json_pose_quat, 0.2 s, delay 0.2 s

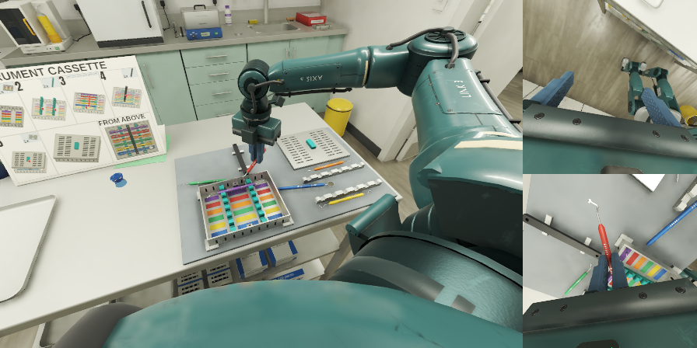R 451 -286 89, 0 0 -100, -89 -46 0, 8. L 288 404 329, 0 0 -100, 0 -100 0, 110. Base. Head -35 46. Camera 95 -47 465, 57 -40 -72, -58 -81 0
{"right": {"position": [0.451, -0.286, 0.089], "rotation": [0.000, 0.855, -0.519, 0.003], "gripper": 0.008}, "left": {"position": [0.288, 0.404, 0.329], "rotation": [0.000, -1.000, 0.000, 0.000], "gripper": 0.110}, "base": [0.000, 0.000, 0.000], "head": [-0.619, 0.801]}

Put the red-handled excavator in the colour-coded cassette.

{"right": {"position": [0.426, -0.234, 0.088], "rotation": [0.001, 0.712, -0.702, 0.000], "gripper": 0.000}, "head": [-0.618, 0.801]}
